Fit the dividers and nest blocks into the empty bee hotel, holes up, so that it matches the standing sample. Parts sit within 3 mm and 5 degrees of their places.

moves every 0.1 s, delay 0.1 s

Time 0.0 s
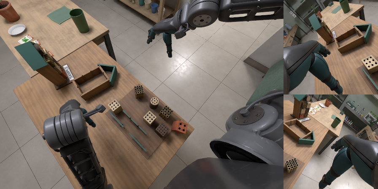C565 R520594350500600501429500571096t515488623i521606624m504606625r487607622e620525301 L442618281499600501571501430096t515512623i521394624m504394625r487393622e463638205

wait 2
Ri501500500r500489501
Ri502500500m501500500r500458494
Rm502500500r502436467
Rm502500500r503448447
Ri501500500r502477457
Rr501496478
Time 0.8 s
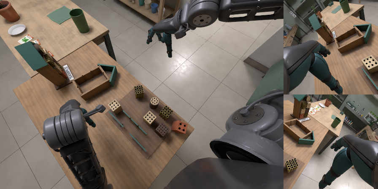C565 R520594350500600501429500571096t515488623i523606624m506606625r489543592e620525301 L442618281499600501571501430096t515512623i521394624m504394625r487393622e463638205

Rr500499493
Rr500500495
R500497500r500501496 L500497500
R500491500e500491500 L500491500e500491500
R500482500e500482500 L500482500e500482500
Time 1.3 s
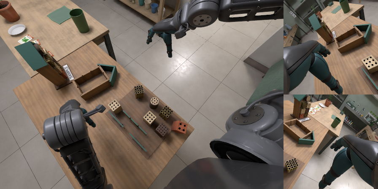C565 R520593349500600501429500571096t515488623i524605624m506606625r490540567e620525301 L442618281499600500571501430096t515512623i521394624m504394625r487393622e463638205

R500475500e500477500 L500475500e500476501
R500474500e501478499 L500474500e499476503
R500476500e500478500 L500476500e499477502
R500477500e500478500 L500477500e500478501
R500480500e499478501 L500480500e501479499
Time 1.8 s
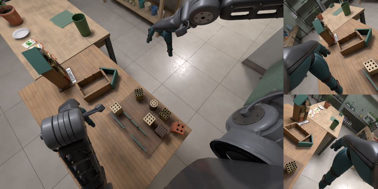C565 R516589350500600501429500570096t515488623i524605624m506606625r490540566e618522302 L439614281499600501571501430096t515512623i521394624m504394625r487393622e460635206

R500487500e499480502 L500487500e501483495
hold
hold
hold
hold
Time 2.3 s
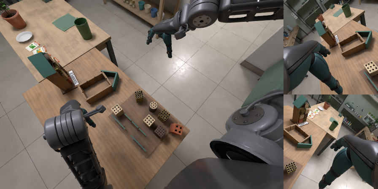C565 R514596348501600501429500570096t515488623i524605624m506606625r490540566e615527300 L437621280499600500571501430096t515512623i521394624m504394625r487393622e458640203

R500499501
B500499501
B500497507
B500493515
B500488524
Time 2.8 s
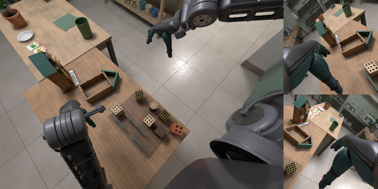C565 R517593350500600501429500570096t515488623i524605624m506606625r490540566e618525301 L440618281499600501571501430096t515512623i521394624m504394625r487393622e461638206

B500483532
B499478540
B498473548
B497469555
B496465562
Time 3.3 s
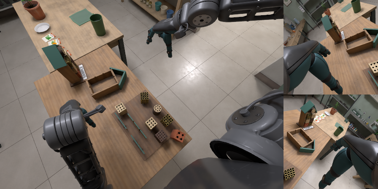C565 R518593354501600501428500570096t515488623i524605624m506606625r490540566e620524305 L441618285499600501572501430096t515512623i521394624m504394625r487393622e462638210

B494462568
B491458573
B487456577
B484453581
B482452584
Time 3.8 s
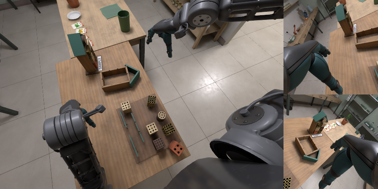C566 R518593350501600501427500568096t515488623i524605624m506606625r490540566e621525301 L443618279500600501573501432096t515512623i521394624m504394625r487393622e464638204

B478451586
B474452587
B471454588
B468456587
B466459586
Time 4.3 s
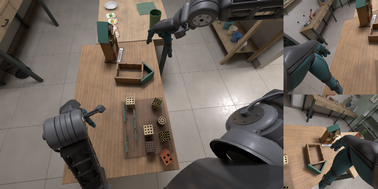C565 R520590349501600501427500569096t515488623i524605624m506606625r490540566e623521301 L445615278500600501573501432096t515512623i521394624m504394625r487393622e465635205

L500500500 B466463583
B466467580
B466471576
B466475571
B468479565
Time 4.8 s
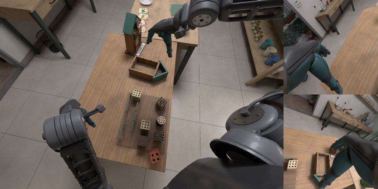C565 R513597348501600501427500568096t515488623i524605624m506606625r490540566e616529302 L439622277500600501574501432096t515512623i521394624m504394625r487393622e460642204

B472483559
B475487552
B478490545
B482492538
B486494530
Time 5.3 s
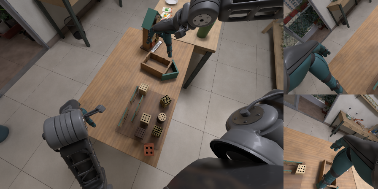C566 R518593349501600501429500570096t515488623i524605624m506606625r490540566e619524301 L441618280499600501572501430096t515512623i521394624m504394625r487393622e461638206

B490496521
B494498511
hold
hold
hold
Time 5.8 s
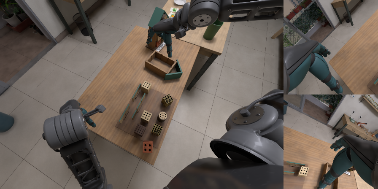C565 R516596352501600501430500572096t515488623i524605624m506606625r490540566e615527302 L437621284499600501570501428096t515512623i521394624m504394625r487393622e457640208

hold
hold
R488500502t500509501i500488501m500491500 L495500492e490501493
R475500504t500512501i500485501m500488500 L489500484e482502486
R462500506500498500500t500513501i500487500m500488500e476513535 L483500476e489505483
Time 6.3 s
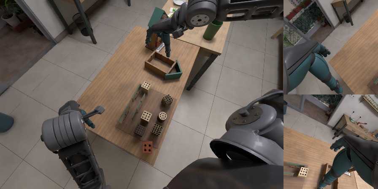C565 R512595352500600501430500572093t515492624i524598626m506602625r490540566e614527303 L436621282499600500570501428096t515512623i521394624m504394625r487393622e455641207

R457500507t500512500i500489500m500488500e468507535 L481500472e502507484
R453500509500498500500t500513500i500488500m500488500e456490527 L480500469e511509485
R448500509500497500500t500512500i500488500m500488500e446476519 L479500468e512508487
R444500505500495501500t500512500i500488500m500488500e442477514 L481500472e510506489
R444500500500495501500t500511500i500488500m500488500 L486500479e507504493
